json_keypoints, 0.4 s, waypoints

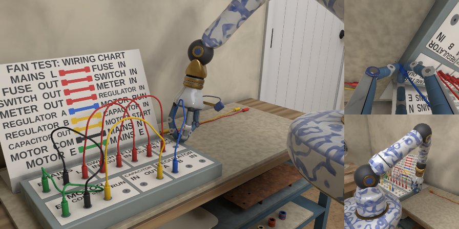R 524 159 65, 0 27 -96, 2 96 27, 12, tips 0 -14 146, 13 6 146, -13 6 146. Base. Camera -168 764 461, 73 -60 -34, -63 -77 0
{"arm": {"points": [524.0, 125.7, 180.1, 523.8, 143.1, 60.3, 524.5, 174.1, 69.1], "thumb": [0.0, -14.1, 145.8], "index": [13.1, 5.5, 146.0], "middle": [-12.8, 5.6, 146.0]}, "base": [0.0, 0.0, 0.000]}

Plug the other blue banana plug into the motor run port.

{"arm": {"points": [523.3, 132.0, 180.1, 523.2, 149.3, 60.3, 523.8, 180.7, 69.3], "thumb": [0.0, -12.7, 145.4], "index": [11.7, 6.5, 145.8], "middle": [-11.5, 7.2, 146.0]}, "base": [0.0, 0.2, 0.000]}
